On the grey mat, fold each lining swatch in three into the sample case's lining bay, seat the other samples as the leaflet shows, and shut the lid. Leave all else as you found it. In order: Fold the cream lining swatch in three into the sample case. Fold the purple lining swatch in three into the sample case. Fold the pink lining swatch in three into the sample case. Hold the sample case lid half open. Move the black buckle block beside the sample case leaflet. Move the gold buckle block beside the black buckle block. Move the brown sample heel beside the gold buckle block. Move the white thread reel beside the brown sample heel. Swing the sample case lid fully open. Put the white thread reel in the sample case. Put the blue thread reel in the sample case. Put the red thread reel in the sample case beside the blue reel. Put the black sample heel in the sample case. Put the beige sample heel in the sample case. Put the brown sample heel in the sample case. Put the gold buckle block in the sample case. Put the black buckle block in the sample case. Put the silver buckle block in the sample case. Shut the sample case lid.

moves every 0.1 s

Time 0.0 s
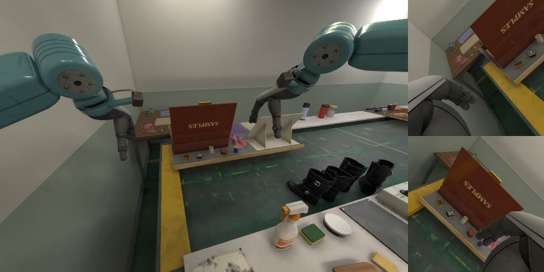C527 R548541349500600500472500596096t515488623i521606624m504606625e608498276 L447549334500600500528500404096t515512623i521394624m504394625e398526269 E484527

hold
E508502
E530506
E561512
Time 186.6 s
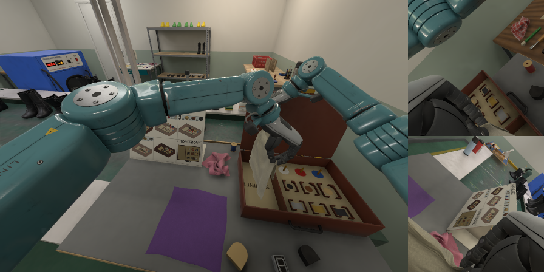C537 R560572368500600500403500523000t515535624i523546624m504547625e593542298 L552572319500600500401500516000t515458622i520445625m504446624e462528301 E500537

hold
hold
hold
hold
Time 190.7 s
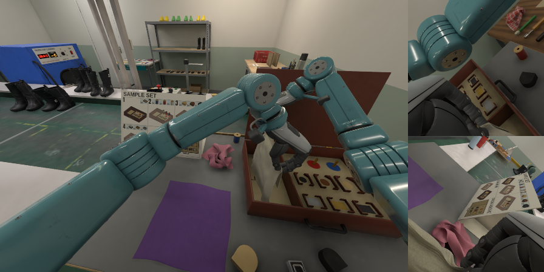C537 R560571361500600500403500523000t515535624i523546624m504547625e592554296 L552572311500600500401500516000t515458622i520445625m504446624e467551298 E500537

hold
hold
hold
hold
hold
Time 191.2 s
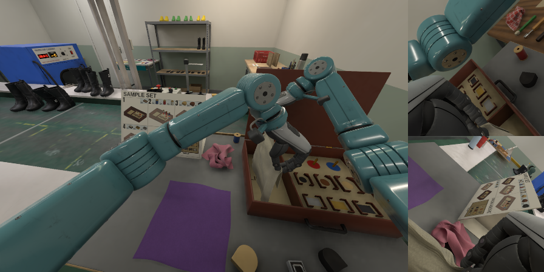C537 R560571361500600500403500523000t515535624i523546624m504547625e592554296 L552572311500600500401500516000t515458622i520445625m504446624e467551298 E500537

hold
hold
R500503500501500500500 L500502500
R500505500 L500504500e498499501
R500506500 L501506501e497499501
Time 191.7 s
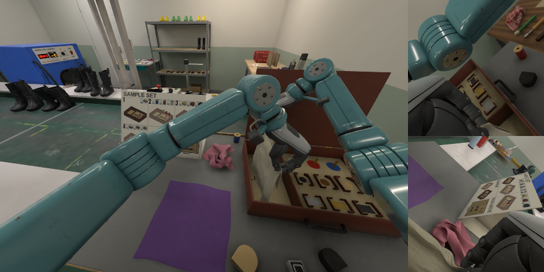C537 R560573361500600500403500523000t515535624i523546624m504547625e592555296 L552572311500600500401500516000t515458622i520445625m504446624e466551299 E500537

R500506500 L500506501e497497502
R501507500 L500507501e497497502
R501507500 L501507500e497498501
R501508500 L501507501e498499501
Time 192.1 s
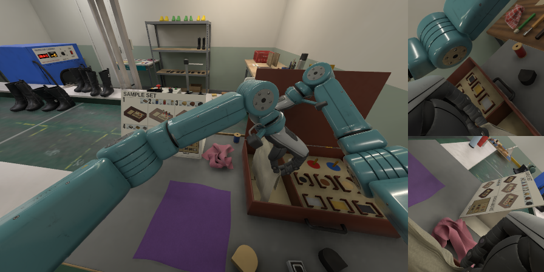C537 R560575360500600500403500523000t515535624i523546624m504547625e592557295 L553575311500600500401500516000t515458622i520445625m504446624e465550299 E500537

R501508500 L501508501e498499501
R501508500500500499500 L501508500e498500501
R502508500499500498500 L502508500499500499500e497502500
R505509500499500498500 L504508499499500498500e498501500
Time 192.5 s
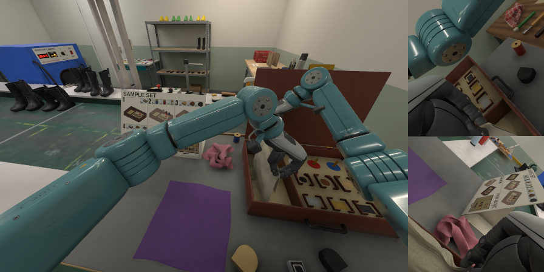C537 R561579360501600500403501523000t515535624i523546624m504547625e593558295 L553578311501600500401501516000t515458622i520445625m504446624e464550299 E500537

R507509499500500498500 L506509499500500498500e499501500
R509509498500500498500 L509509499500500497500e502500500
R510508499499500498500 L510509498499500497500e503500499
R510508499499500497500 L511508498e504500497
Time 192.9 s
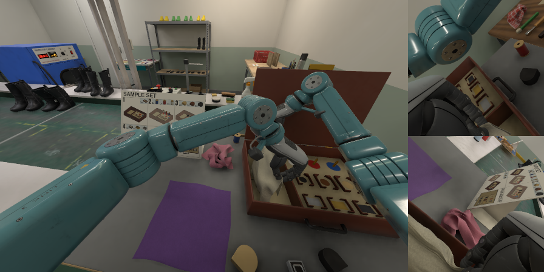C537 R565583360504600499403504523000t515535624i523546624m504547625e594560294 L557582311504600499401504516000t515458622i520445625m504446624e464550299 E500537

R510509498 L511509498500500498500e505499498
R511509498500500498500 L511509498500500497500e504498499
R511508499499500497500 L511508499500500497500e504499499
R510508499499500497500 L509508499499500497500e505501499
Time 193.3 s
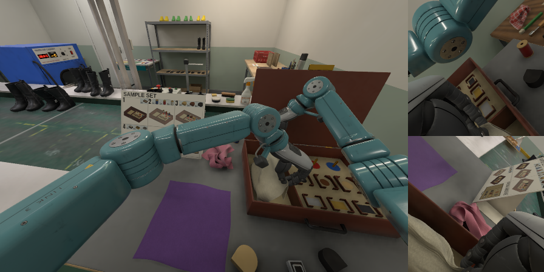C537 R569586359508600498403508522000t515535624i523546624m504547625e596561293 L562586310508600499402508516000t515458622i520445625m504446624e467549299 E500537

R509508499500500497500 L508509499499500497500e505502499
R508508499500500497500 L508508499500500497500e503500499
R507508499499500498500 L508508498500500498500e504502498
R508508499499500498500 L508508499500500498500e505502498
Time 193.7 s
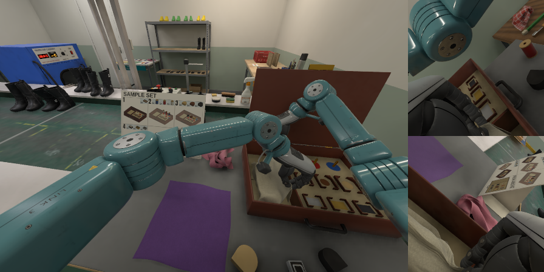C537 R573590359512599498403512522000t515535624i523546624m504547625e597561292 L566590310511599498402512516000t515458622i520445625m504446624e468550298 E500537

R508508499499500497500 L508508499500500497500e504501499
R507508499 L507508499500500497500e503502499
R507508499500500498500 L506507499499500498500e503503498
R507507499500500498500 L506507499499500498500
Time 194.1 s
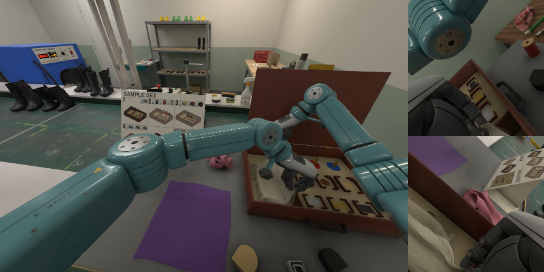C537 R577593358515599497404515522000t515535624i523546624m504547625e598562291 L569593309515599497402515516000t515458622i520445625m504446624e470551297 E500537

R506506499500500498500 L507507499500500498500
R505506499499500498500 L506506499500500498500
R505506499499500498500 L505506499500500498500
R505505500500500498500 L505505499500499498500
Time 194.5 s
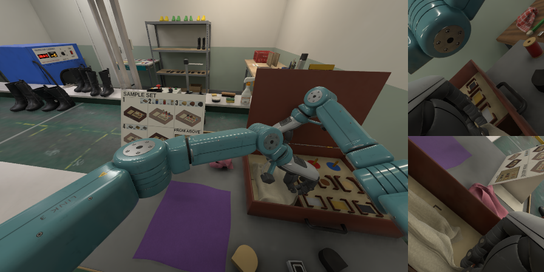C537 R579596358518598496404518522000t515535624i523546624m504547625e598562291 L572596309518598497403518516000t515458622i520445625m504446624e472553296 E500537

R505505500500500498500 L505505500500499498500
R504504499 L504504500
R503503499500500499500 L503503500499500499500
R502502500 L502502499
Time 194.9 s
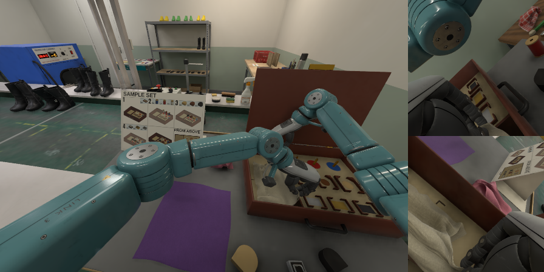C537 R581598358520598496405520522000t515535624i523546624m504547625e599563290 L573597309520598497403520515000t515458622i520445625m504446624e473555295 E500537

hold
hold
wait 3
R499500500 L499500500
R497501500500501502500 L497501501501501502500
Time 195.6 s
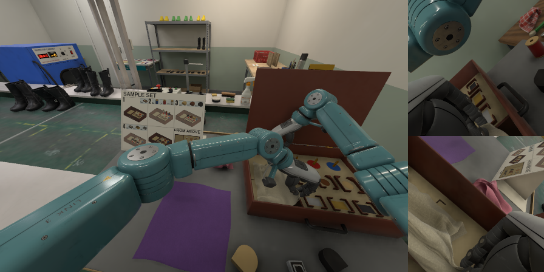C537 R581598358520598496405521522000t515535624i523546624m504547625e599563290 L573598308520598496403521515000t515458622i520445625m504446624e473555295 E500537

R495501501500501503500 L495501501501501503500
R495501501501500503500 L495501500501500503500
R495501500501500503500 L495502501501500503500
R495502500501500503500 L495502501500500503500
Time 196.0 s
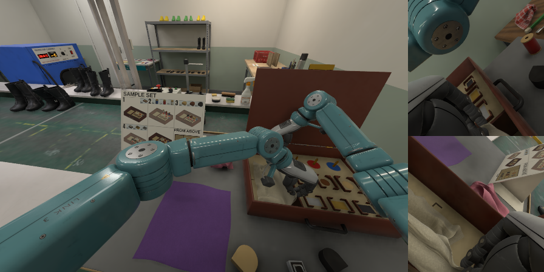C537 R579598358516599496404516523000t515535624i523546624m504547625e599564290 L571598309516599498403516516000t515458622i520445625m504446624e472554295 E500537

R495502501501500503500 L495502501500500503500
R495502501500500503500 L495502501501500503500
R495502501500500503500 L495502501501500503500
R495502500501500503500 L495502501501500503500
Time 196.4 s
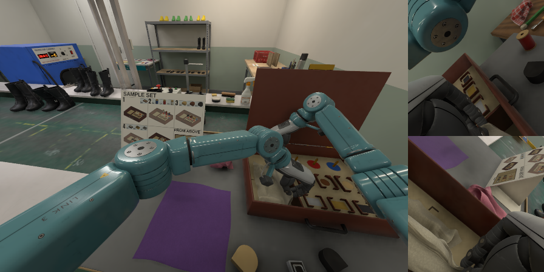C537 R577599358511599497403512523000t515535624i523546624m504547625e598565290 L569599309512599498402512516000t515458622i520445625m504446624e472553296 E500537

R495503500501500503500 L495502500500500503500
R496503500501500503500 L495502500500500503500
R495502501501500503500 L495503501501500503500
R495502501501500503500 L495503501501500503500
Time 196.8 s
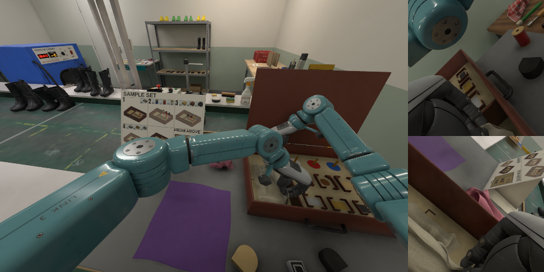C537 R574600358507600499403507523000t515535624i523546624m504547625e598567289 L567600310507600499402507516000t515458622i520445625m504446624e472552296 E500537

R495503501500500503500 L496502500500500503500
R496503501500500503500 L496502500500500503500
R496502500501500503500 L496503500501500503500
R496503500501500503500 L495503501501500503500
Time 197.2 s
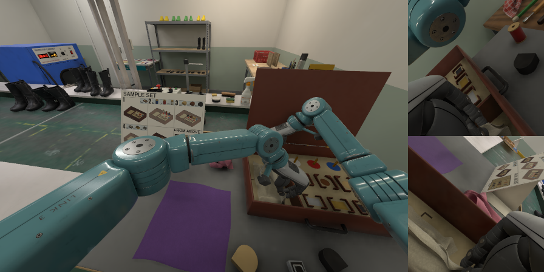C537 R572601359502600499403503523000t515535624i523546624m504547625e598569289 L565601310503600500401503516000t515458622i520445625m504446624e471552296 E500537

R496503501501500503500 L495503501500500503500
R495503501500500503500 L496503501500500503500
R495503501500500503500 L496503500501500503500
R496503500501500503500 L496503500501500503500
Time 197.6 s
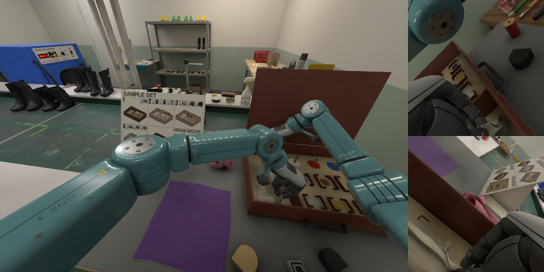C537 R570603359498600500403498523000t515535624i523546624m504547625e597570288 L562603310498600501401498516000t515458622i520445625m504446624e472551296 E500537

R496503500501500503500 L496503501500500503500
R496503501501500503500 L496503501500500503500
R496504501 L496504500501500503500
R496504500501500502500 L496504500501500503500
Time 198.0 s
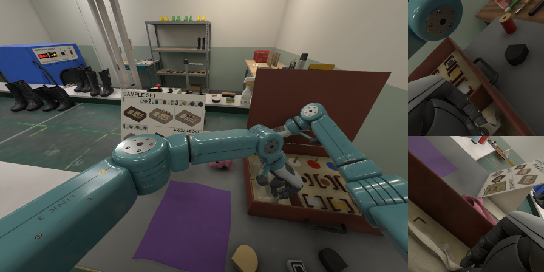C537 R568604359494600501403494523000t515535624i523546624m504547625e597571288 L561604310494600501401494516000t515458622i520445625m504446624e472551296 E500537

R496504500501500503500 L496504501500500503500
R496504501500500503500 L496503501500500502500e500496500
R496504501500500503500 L496504501501500502500
R496503500501500503500 L496504501501500503500
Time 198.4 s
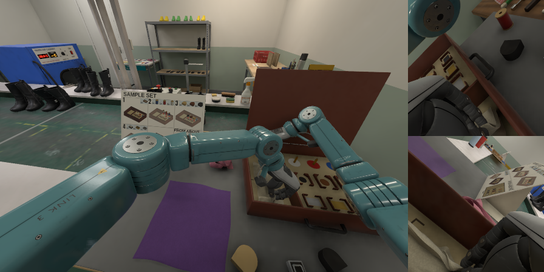C537 R566606360490599502403490523000t515535624i523546624m504547625e596573288 L559606311490599502402490516000t515458622i520445625m504446624e472550296 E500537

R496504500501500502500 L497504500500500503500
R497504501501500502500 L497503500500500502500
R497504501500500502500 L496504500500500502500
R497504500500500503500 L496504501500500503500
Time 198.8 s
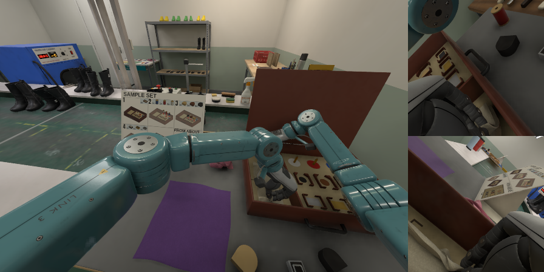C537 R564608360487599503404486523000t515535624i523546624m504547625e596574287 L557608311487599502402486516000t515458622i520445625m504446624e472550296 E500537

R496504500501500503500 L496504501501500503500
R496505501501500502500 L497504500501500503500
R496505501501500502500 L497505500
R497504500500500503500 L497505501500500502500e501506499
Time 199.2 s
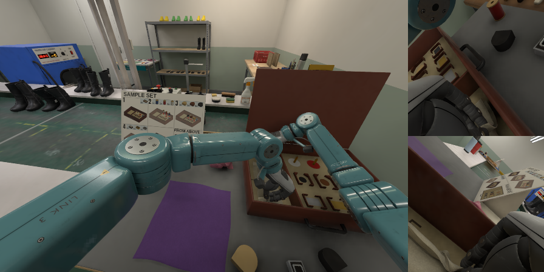C537 R563610360483598504404482523000t515535624i523546624m504547625e595576287 L555610311483598503403482516000t515458622i520445625m504446624e473550296 E500537

R497504500500500503500 L497504501500500503500e501507498
R497504501 L497503500
L498502500
L499501500
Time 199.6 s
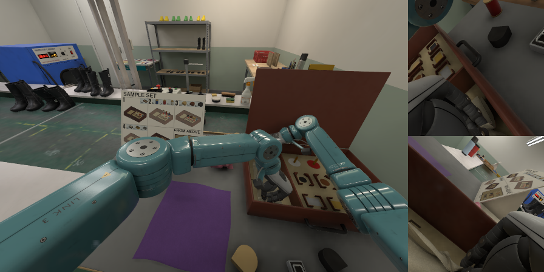C537 R561611360480598504405480523000t515535624i523546624m504547625e594577287 L554611311480598503403480516000t515458622i520445625m504446624e473552296 E500537

R500500500
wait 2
R500501500 L499501500
R498502500 L498502500
R497503500 L498503500
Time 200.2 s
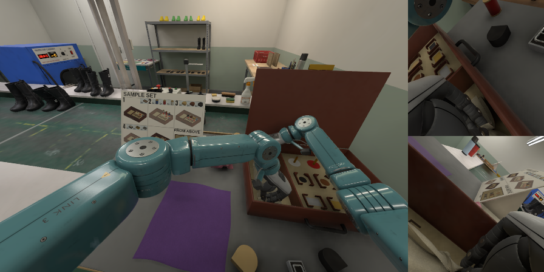C537 R561612360480598504405480523000t515535624i523546624m504547625e594577287 L553612311480598503403480516000t515458622i520445625m504446624e472552296 E500537

R497503500 L497503500
R498503500i497493496m501496498 L498503500
Rt501511497i498498499m500501499
Rt500505499i499506500m500506500
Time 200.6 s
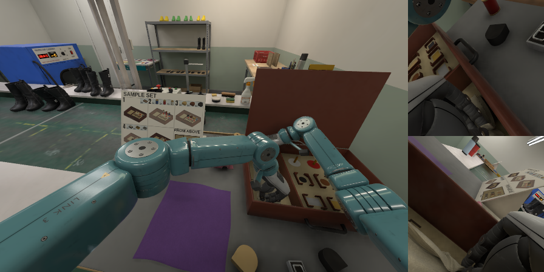C537 R560612360480598504405480523000t515536624i522548625m504549625e594577287 L553612311480598503403480516000t515458622i520445625m504446624e472553296 E500537

Rt500502500i499508501m500508500 L499500500
Rt500502500i499507500m500507500
Ri499505500
Rt500499500i500503500m500503500 Lt501493498i500507498
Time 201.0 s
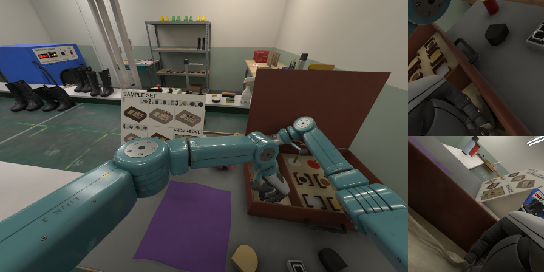C537 R560612360480598504405480523003t515538624i521556625m504556625e594577287 L553612311480598503403480516000t515458622i520445625m504446624e471553296 E500537

Rt500498500 Lt501497500i500504499m501500500
Rt500496500i500502500m500502500 Lt500504501i500498500m500496501
Ri500502500 Lt500507501i500496500m500495501
Lt500508502
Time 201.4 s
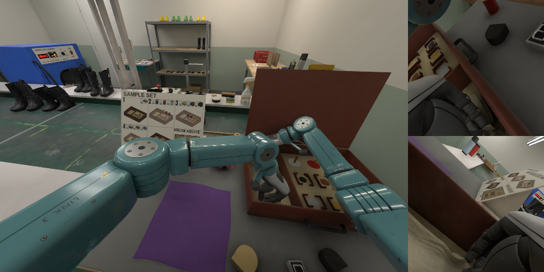C537 R560612360480598504405480523009t515535624i521559625m504558625e594577287 L553612311480598503403480516005t515463623i521442625m504442625e471553296 E500537

Lt500505501
Rt500498500i500502500m500502500 Lt500503500i500497500m500497500
L501500500t500502500
Rt500497500i500503500m500504500 Lt500503500i500497500m500497500
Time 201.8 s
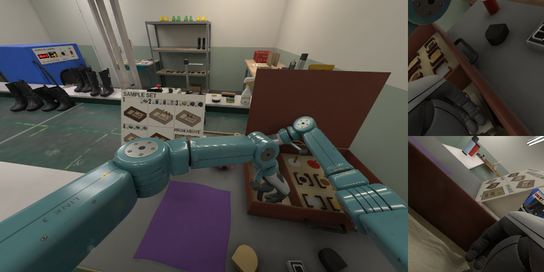C537 R560612360480598504405480523012t515533624i521560625m504560625e594577287 L553612311480598503403480516013t515467624i521439625m504439625e472553296 E500537

Lm500498500
Rt501497500i500503500m500504500 Lt500503500i500497500m500497500
R501499500
L500499500
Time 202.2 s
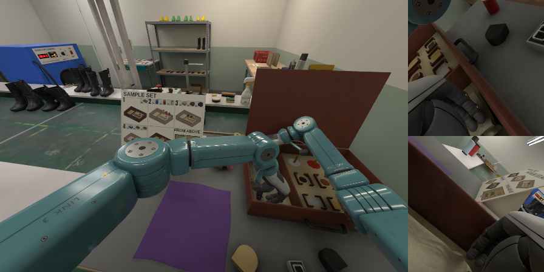C537 R561612360480598504405480523019t515530624i521563625m504564625e594577287 L553612311480598503403480516019t515470624i521436625m504436625e472553296 E500537

Rt500499500 Lt500501500
hold
hold
R500498500 L500498500
R499496500 L500496500
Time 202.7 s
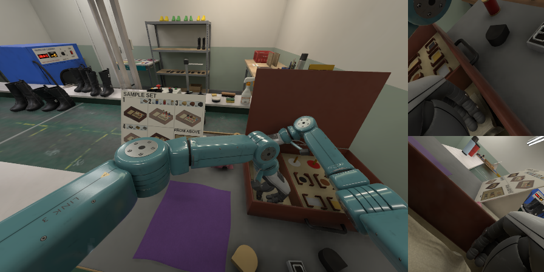C537 R560612360480598504405480523020t515530624i521564625m504565625e594577287 L553612311480598503403480516019t515470624i521436625m504436625e472553296 E500537

R499494500 L500494501
R499493500 L500493501
R500491500 L500492500
R500490500 L500491499
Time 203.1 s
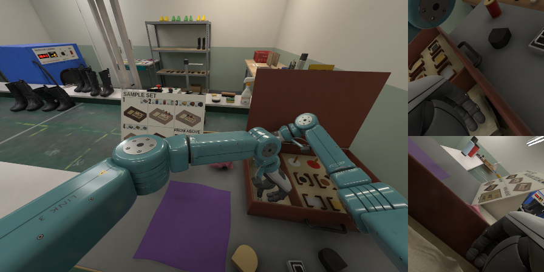C537 R560608360480598504405480523020t515529624i521564625m504565625e594577287 L553608311480598503403480515019t515470624i521436625m504436625e471551296 E500537

R499489500 L500489500
R499489500i500501500 L499488500m500499500
R499488500 L499487500
R499486500500500498500t500498500i500502500m500502500 L498486500500501498500t500502500i500498500m500498500
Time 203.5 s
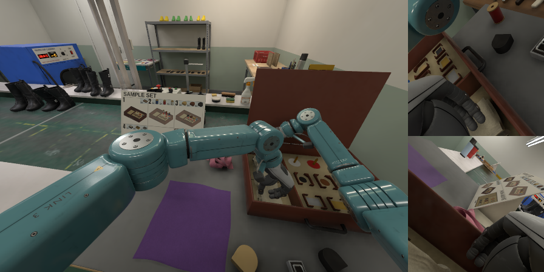C537 R560603360481598504405480523020t515529624i521565625m504565625e595575287 L553603311480598503403480516020t515471624i521436625m504435625e471549297 E500537

R499484499499500496500 L497484500500500495500
R498482498499500494500t500497500i500503500m500503500 L495482500499500493500t500503500i500497500m500497500
R497480497498500492500 L493480500498500493500
R497479496498500492500t500497500i500503500m500503500 L491480500498500493500t500503500i500497500m500497500
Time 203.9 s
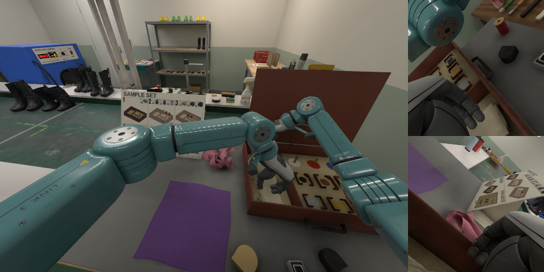C537 R559595359491600502403490523026t515526624i521567625m504568625e595571289 L550595311490599502402490516026t515474624i521433625m504432625e464547300 E500537

R497480495498499492500 L490481499499500492500e476495507
R497483494498499493500t500497500i500503500m500503500 L489482499499500492500t500503500i500497500m500497500e474492506
R497485493499500495500 L488485498499500495500e479492505
R496486491t500497500i500503500m500503500 L486487497499500498500t500503500i500497500m500497500e481493503
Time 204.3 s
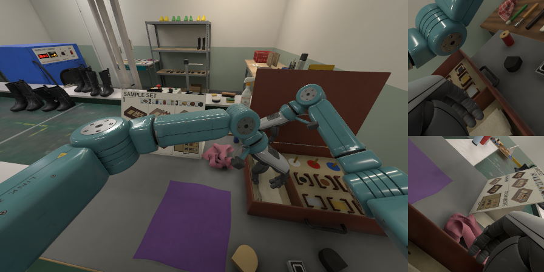C537 R558588356500600501403500523032t515524624i521571625m504571625e595567291 L546588310499600501401499516032t515476624i521430625m504429625e454544302 E500537

R495488489t500497500 L484488495t500503500
R494488488t500496500i500503500m500503500 L481488494t500503500i500497500m500497500
R492491487 L478490493t500503500
R491491486t500497500i500503500m500503500 L477491493500499500500t501503500i500497500m500497500
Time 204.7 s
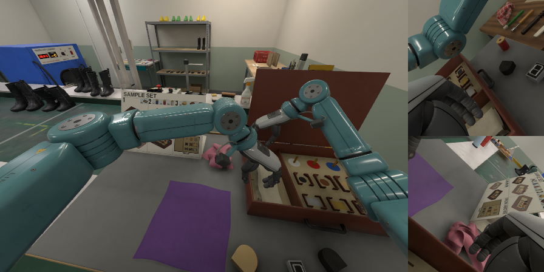C537 R555584351500600501403499523039t515520624i521574625m504574625e597568289 L537583308500600501401500516038t515480624i521426625m504426625e445542303 E500537

R491492485 L476492492
R491493485t500497500i500502500m500502500 L476493491t500503500i500497500m500498500
R491494486 L476494492
R491495486i500502500m500502500 L477495493t500502500m500498500
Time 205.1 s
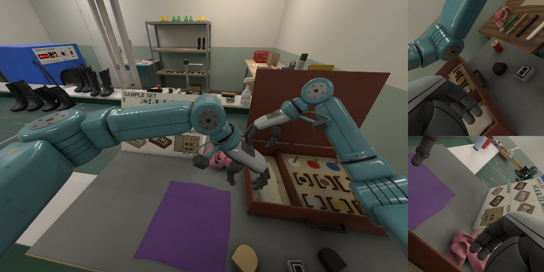C537 R552580345500600501403499523044t515517624i521576625m504576625e598570288 L527580305500600501401500515044t515483624i521423625m504424625e434541303 E500537

R491496487 L479496493
R493497489 L482497493e481495497
R496498493 L490498496
L497499499
